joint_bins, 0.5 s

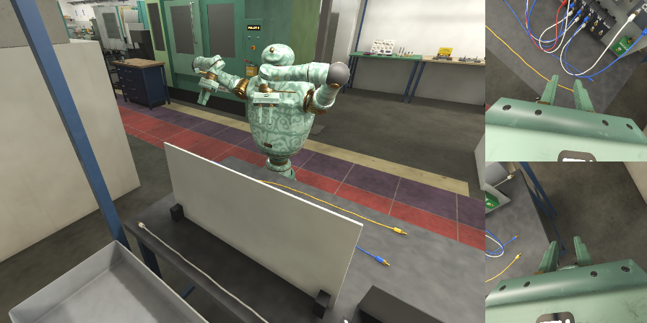R joints 153 64 -109 136 -119 110 -136, 400 -274 321, 52 -11 -85, -20 -98 0, 31. L joints 140 29 -99 122 -126 122 -104, 430 143 316, 48 29 -83, 52 -86 0, 30. Torso joints 307. Base. Camera 1259 651 701, -68 -52 -52, -60 80 -1

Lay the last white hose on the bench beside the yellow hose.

128 128 128 128 128 128 128 72 128 128 128 128 128 128 128 70 128 118 35 128
